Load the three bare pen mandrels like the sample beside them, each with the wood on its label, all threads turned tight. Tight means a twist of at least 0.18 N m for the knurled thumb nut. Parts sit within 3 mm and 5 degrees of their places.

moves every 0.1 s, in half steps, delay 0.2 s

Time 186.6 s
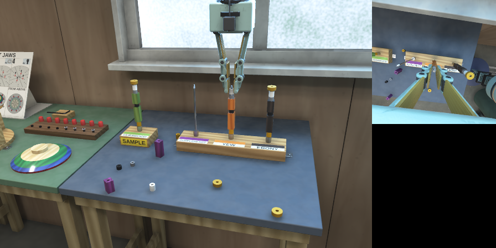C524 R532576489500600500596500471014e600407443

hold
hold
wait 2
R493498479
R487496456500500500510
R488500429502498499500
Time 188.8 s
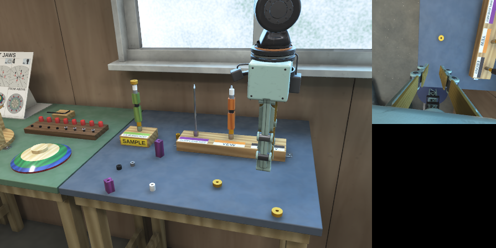C524 R544601418500600502527498596039e586406408

R511518463496462498500
R507510476497478500500
R502504490497490500500
hold
hold
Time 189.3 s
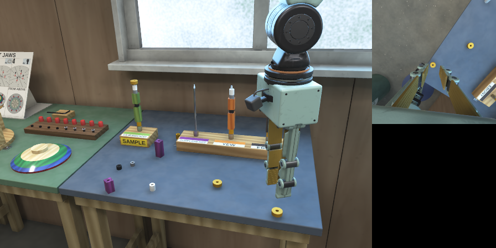C524 R547607404500600501481499598039e581409400

R500500500
R500502500
R500516500
R500530500
R500546500
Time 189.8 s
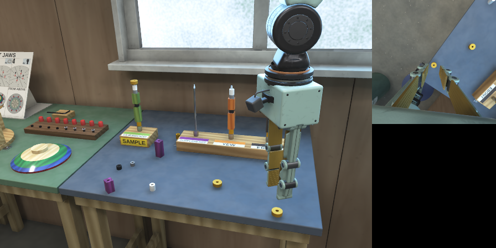C524 R548607404500600500480500598039e580410400

R500554500
R500550500
R500538500
R500526500500500503500
R502518499500500503480
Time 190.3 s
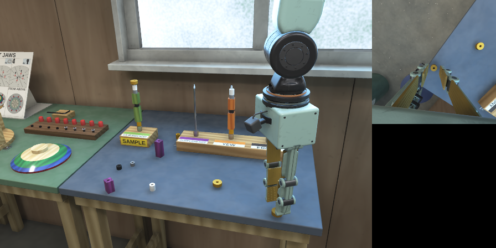C524 R548620404501600500480500598039e569419401

R500508500
R500504500500500500500
R500502500
hold
hold
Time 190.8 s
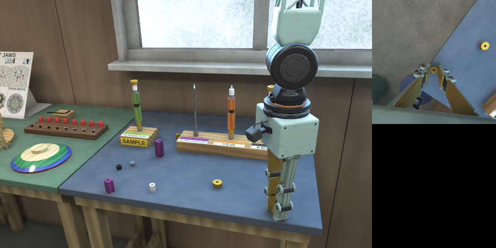C524 R548624404500600500480500598025e565423402

R500502500500500500493
R500502500500500500504
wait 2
R500482503
R499460511500498500500
R497442537500486500500
R490438563500470500500
R486440577499454498500
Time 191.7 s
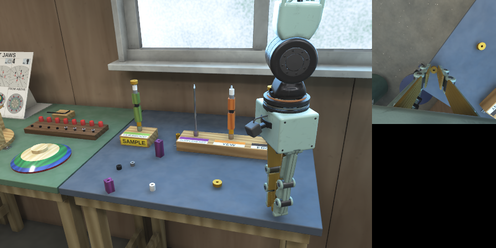C524 R547619405499600500480500598024e569419402

R482444579502442499500
R485448580504438499500
R487446581504438499500
R485446582503438500500
R485446582503434500500
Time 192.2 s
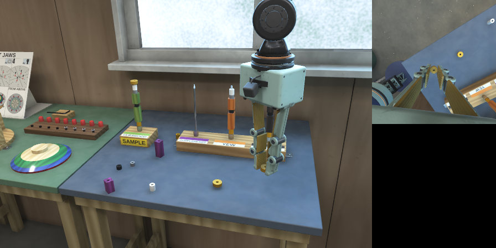C524 R544603424500600498439501579024e585408415

R483444584504434499500
R485444582504436499500
R483444584504434499500
R485444585503434500500
R485444585503434500500
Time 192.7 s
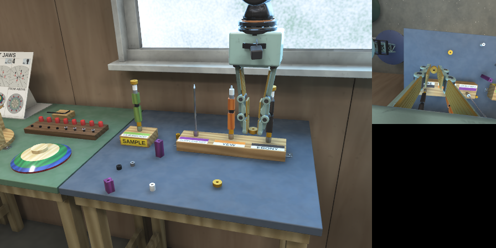C524 R540588447500600498404500528024e597403424

R483446584503436500500
R484446581504436499500
R483444584506438501500
R485452582503446500500
R486474574503460500500
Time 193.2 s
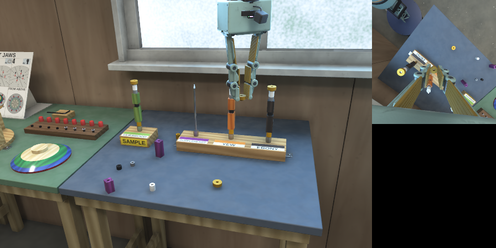C524 R536572470500600498406499466024e605400432

R488498561503474500500
R492508540504488499500
R496510524
R498506510504500502500
hold
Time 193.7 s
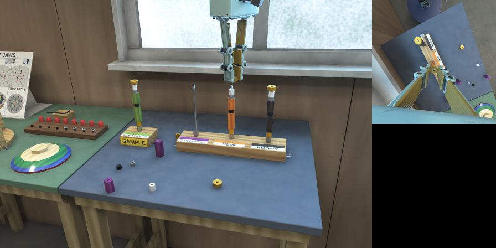C524 R533566488500600498423499436024e605403439

R499500498
hold
hold
hold
R500502500
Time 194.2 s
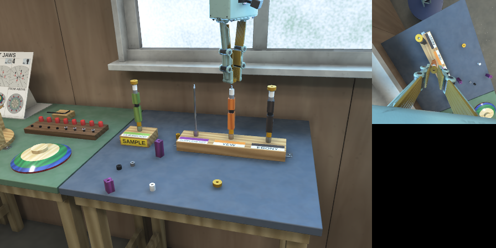C524 R532567489500600500423500436024e605403439

R500508500
R500510500
R500510500
R500508500
R500510500
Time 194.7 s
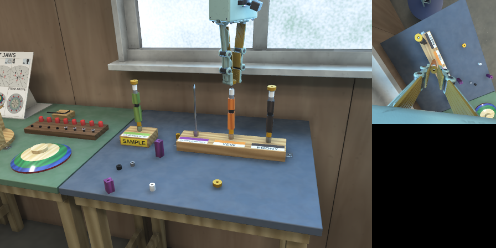C524 R532568489500600500423500436024e604403440

R502510499
R502510499
R500508500
R501508502
R503510500
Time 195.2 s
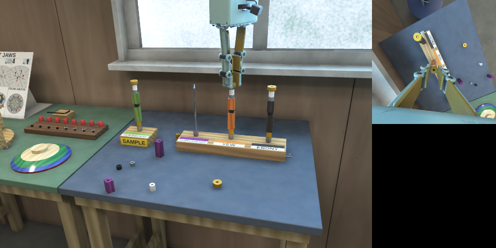C524 R532571489499600500423500436025e603404441

R500500500
hold
hold
R501500502
hold
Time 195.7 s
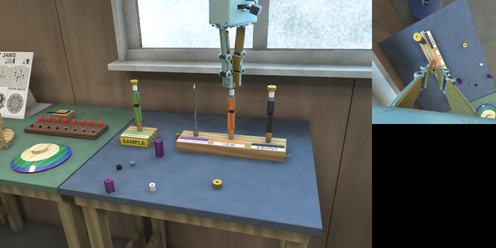C524 R532571489499600500423500437024e603405441

hold
R503500500500532500500
R503502500499566498500
R503502500499578498500
R501502502500578500500
R501502502502580499500
R501502502499580498500
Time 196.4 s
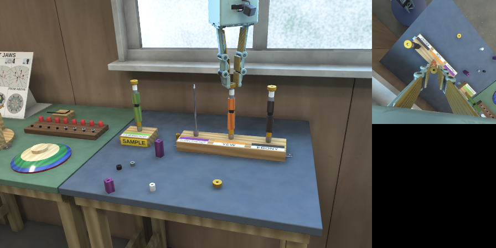C524 R532571489500600499404499471024e603405441

R501502502499578498500
R501502502500578500500
R503502500502580499500
R501502502500580500500
R501502502500578500500
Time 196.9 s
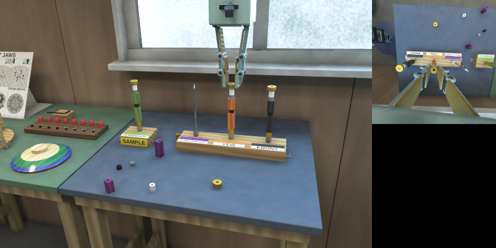C524 R532571489500600500411500545024e603405441

R501502502500578500500
R501502502499580498500
R501502502499580498500
R503502500500580500500
R503502500502578499500
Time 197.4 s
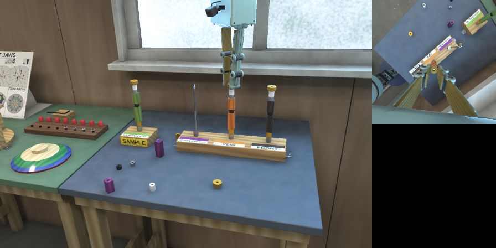C524 R532571489499600500467500594024e602405441

R501502502499578498500
R501502502499580498500
R503502500500580500500
R503502500500578500500
R503502500500578500500
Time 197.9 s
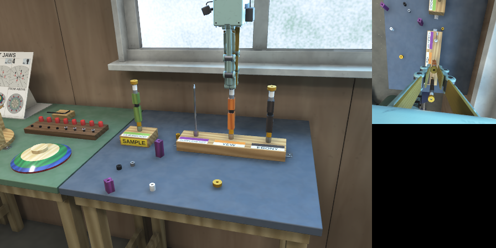C524 R532571489500600500541500591024e602405441

R503502500499580498500
R503502500499580498500
R504502502499578498500
R503502500500578500500
R503502500500580500500
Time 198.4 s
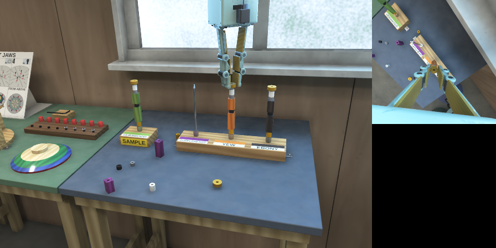C524 R532571489500600500593500538024e602405441

R503502500500580500500
R503502500500578500500
R503502500499578498500
R503502500499580498500
R503502500500580500500
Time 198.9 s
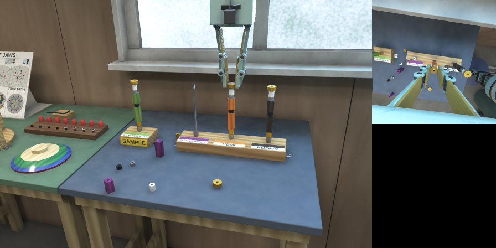C524 R532571489499600500593501464024e603405441

R503502500500578500500
R503502500499578498500
R503502500499580498500
R503502500500580500500
R503502500500578500500
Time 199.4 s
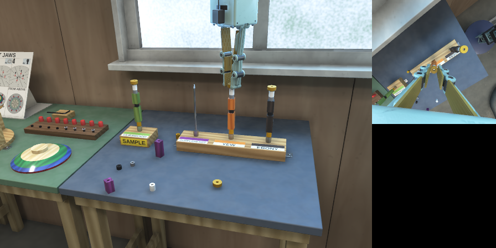C524 R532571489499600500543500410024e603405441

R503502500499578498500
R503502500500566497510
R503502500500536497509
hold
hold
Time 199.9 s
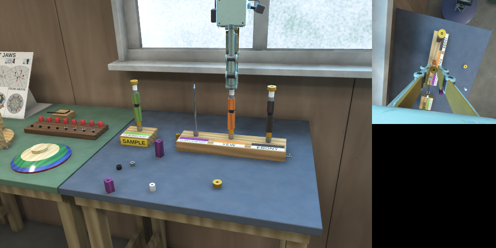C524 R532571489500600500473500404024e603405441

R499498498500486500500
R500500500500456500500
R500500500500430500500
R500500500500420500500
R500500500498420501500
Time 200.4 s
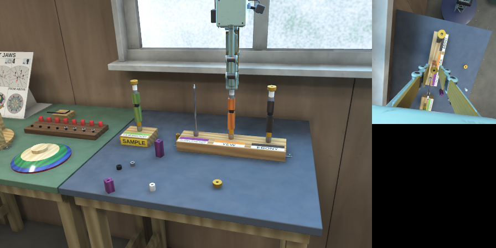C524 R532571489500600500484500401034e602405441

R500500500498420501500
R498500501500420500500
R500500500500422500500
R500500500500422500500
R500500500500420500500
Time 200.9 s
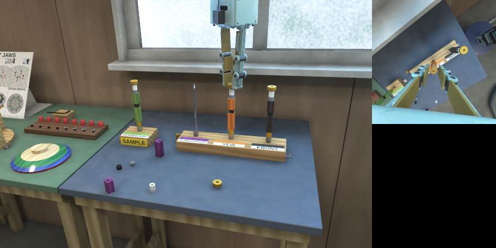C524 R532571489500600500557500418034e602405441

R499498498500420500500
R500500500500420500500
R500500500500420500500
R500500500500422500500
R498500501500422500500
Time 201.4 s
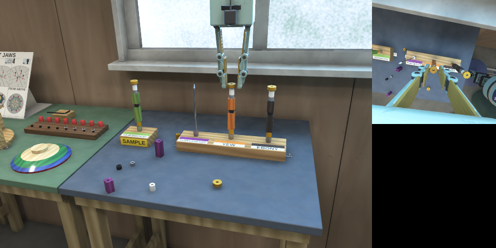C524 R532571489500600500598500482034e602405441

R500500500500422500500
R500500500500422500500
R500500500500420500500
R500500500500420500500
R500500500500422500500
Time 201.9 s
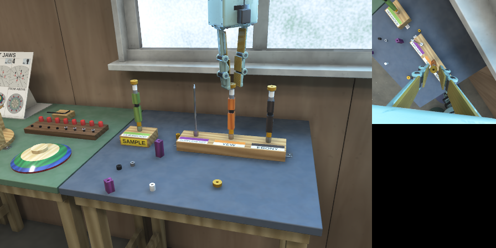C524 R532571489500600500583500555034e602405441

R500500500500422500500
R500500500500420500500
R500500500500422500500
R500500500500422500500
R500500500500420500500
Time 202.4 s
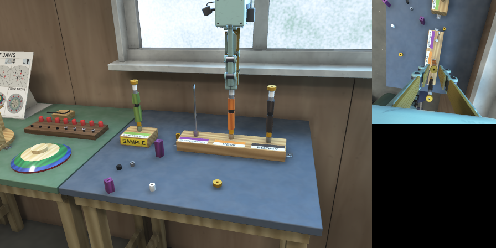C524 R532571489500600500520500598034e602405441

R500500500500420500500
R500500500500422500500
R500500500500422500500
R500500500500420500500
R500500500500420500500
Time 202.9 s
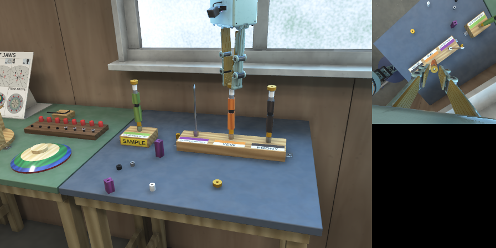C524 R532571489500600500446500584034e602405441

R500500500500422500500
R500500500500422500500
R500500500500420500500
R500500500500420500500
R500500500500422500500
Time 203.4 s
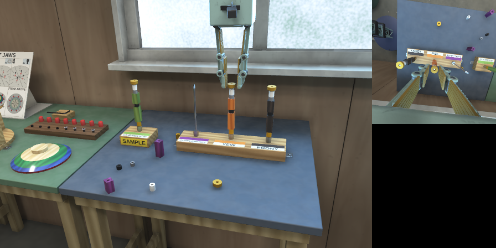C524 R532571489500600500403500523034e602405441

R500500500500422500500
R500500500500424500500
R500500500500442500500
R500500500498468501486
R500500500498486501500
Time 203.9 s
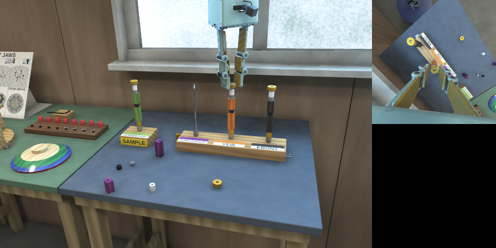C524 R532571489500600500414500449034e602405441

R500500500500496500500
R500500500
hold
hold
R501500502500502500492
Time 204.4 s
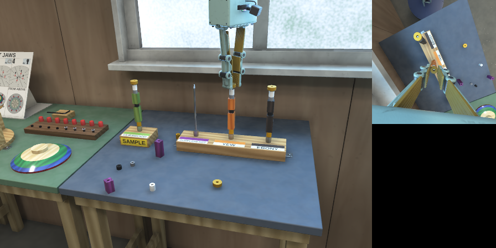C524 R532571489500600500423500436025e602405441

hold
hold
R501500502500534500500
R501500502500568500500
R501500502500578500500
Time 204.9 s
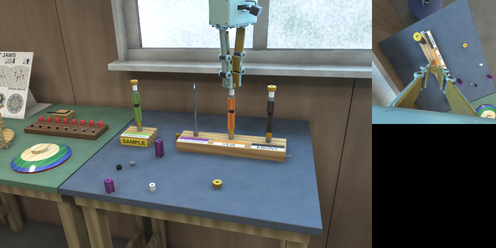C524 R532571489499600500423499436024e603405441

R501500502499578498500
R501500502499580498500
R503500503500580500500
R503500503502578499500
R503500503502580499500
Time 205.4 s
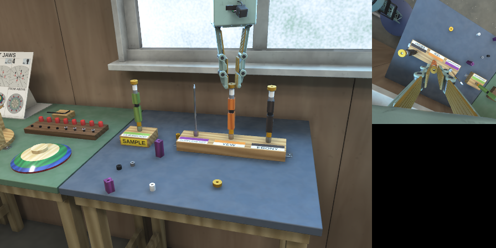C524 R532571489500600499400500502024e602405441

R504500502502580499500
R504500502500580500500
R504500502499580498500
R504500502499578498500
R504500502500578497500
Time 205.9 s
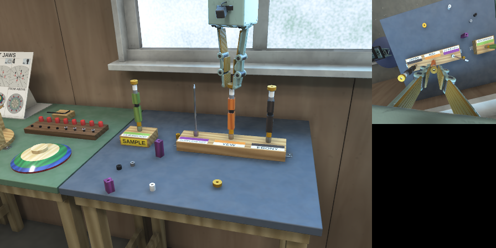C524 R532571489499600500429500570024e603405441

R504500502500580497500
R504500502500580497500
R504500502500580500500
R504500502500580500500
R504500502499578498500
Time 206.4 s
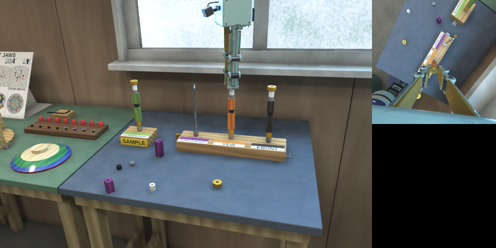C524 R532571489500600500496500600024e602405441

R503500500499578498500
R504500499499580498500
R503500500499580498500
R503500500499580498500
R503500500500580500500
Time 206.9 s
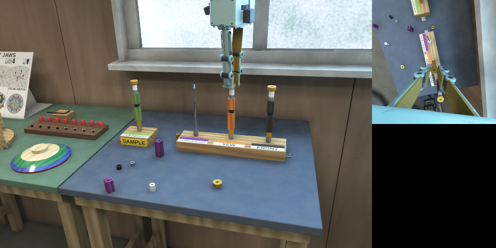C524 R532571489499600500566500575024e602405441

R504500499500580500500
R503500500499580498500
R503500500499580498500
R503500500500578500500
R503500500500578500500
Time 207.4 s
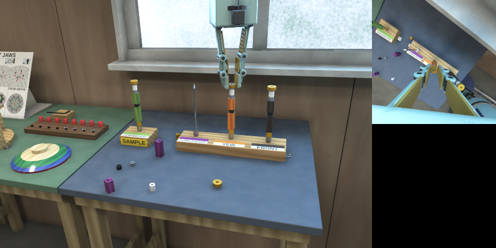C524 R532571489500600500600500509024e602405441

R503500500500580500500
R502500499500580500500
R502500499500578500500
R503500500500580500500
R503500500500580500500
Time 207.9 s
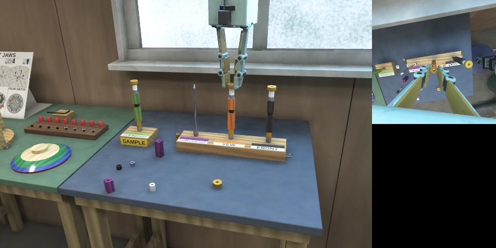C524 R532571489500600500578500438024e602405441

R503500500500578500500
R500500500500578500500
R501500502500580500500
R501500502500580500500
R501500502500566500510
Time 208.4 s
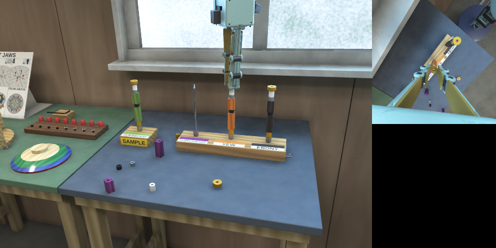C524 R532571489500600500514500401024e602405441

R501500502500534500509
hold
hold
R500500500500486500500
R499500498500456500500
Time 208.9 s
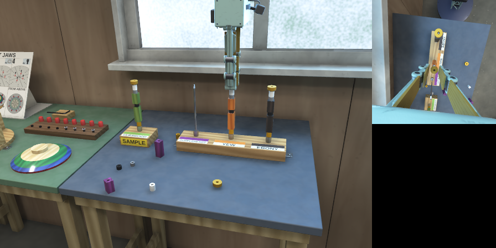C524 R532572489500600500468500405035e602405441

R499500498500430500500
R500500500500420500500
R500500500500420500500
R500500500500420500500
R500500500500420500500
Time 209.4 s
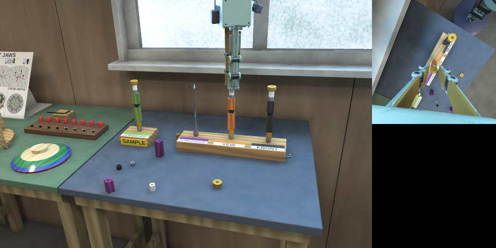C524 R532572489500600500514500401034e602405441

R500500500500422500500
R500500500500422500500
R500500500500422500500
R500500500500422500500
R500500500500420500500
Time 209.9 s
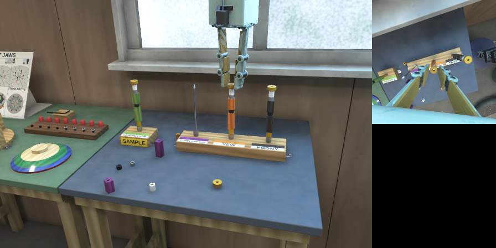C524 R532571489500600500580500440034e602405441

R500500500500420500500
R500500500500420500500
R500500500500422500500
R500500500500422500500
R500500500500420500500
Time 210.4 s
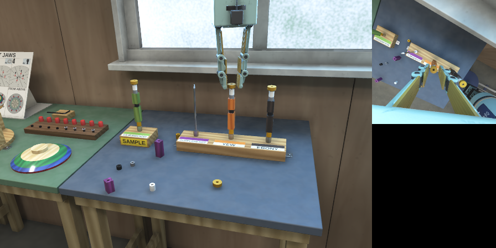C524 R532571489499600500599501513034e603405441

R500500500502420499500
R500500500502422499500
R500500500500420500500
R501500502500420500500
R500500500500422500500
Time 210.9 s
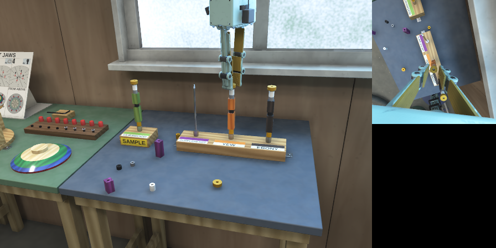C524 R532571489500600500562500578034e602405441

R499500498500422500500
R500500500500422500500
R500500500500420500500
R500500500500420500500
R500500500500422500500
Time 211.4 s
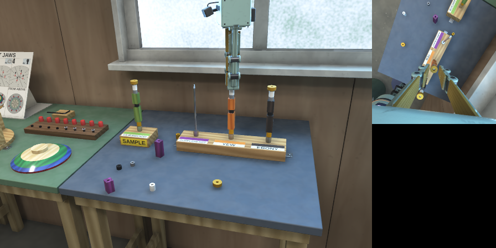C524 R532571489500600500490500599034e602405441

R500500500500422500500
R500500500500422500500
R500500500500422500500
R500500500500420500500
R500500500500420500500
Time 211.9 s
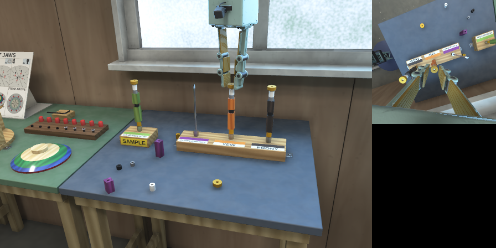C524 R532572489500600500423500564034e602405441

R500500500500422500500
R500500500500422500500
R500500500500420500500
R500500500500420500500
R500500500500424500500
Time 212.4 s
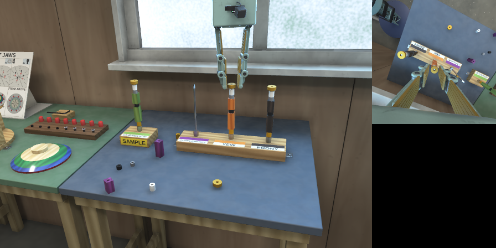C524 R532572489500600500400500492034e602405441

R500500500500444500500
R500500500500468500486
R500500500498486501500
hold
R501500502500500500500
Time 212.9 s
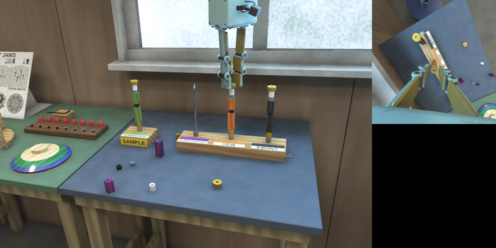C524 R532572489500600500422500437034e602405441

R501500502
hold
R501500502500502500493
R501500502500500500504
hold
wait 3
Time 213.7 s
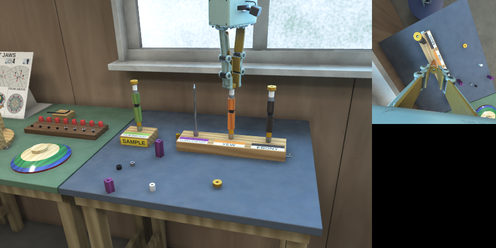C524 R532572489500600500423500436024e602405441

R501500502500536500500
R501500502500568500500
R501500502500578500500
R501500502500580500500
R501500502500580500500
R503500503500580500500
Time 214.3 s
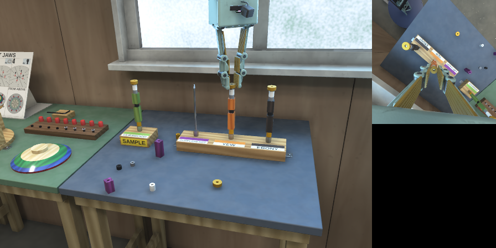C524 R532572489500600500402500479024e602405441

R503500503500580500500
R503500503500578500500
R503500503502578499500
R504500502500580497500
R504500502499580498500
